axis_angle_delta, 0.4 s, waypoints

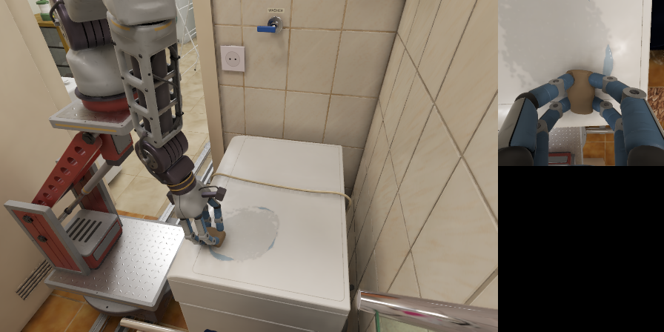R 494 -220 831, 29 -1 -96, -3 -100 0, 19, tips 18 -17 147, 18 18 148, -18 18 149, -18 -18 149. Camera 692 -636 1397, -18 76 -63, 98 21 -2

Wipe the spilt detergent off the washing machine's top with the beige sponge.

position: 0.4 -2.8 -0.1; rotation: -0.83 0.22 -0.50 0.1; gripper: 0.4; thumb: 0.0 0.2 -0.1; index: 0.0 -0.4 -0.1; middle: 0.0 -0.7 -0.2; ring: 0.0 0.6 -0.2
